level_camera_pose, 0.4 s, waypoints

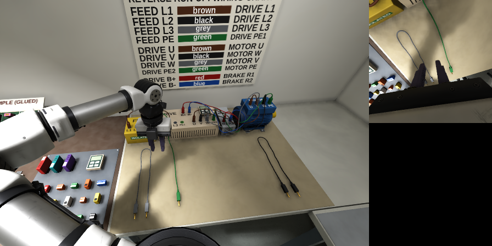R -99 483 379, 3 99 -12, 100 -3 -4, 26. Base. Head -6 43. Camera 608, 0 69 73, 100 0 0
R475621345503599488600497496026 B500500500 E500500

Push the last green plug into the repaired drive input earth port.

R484630331506586449600498510026
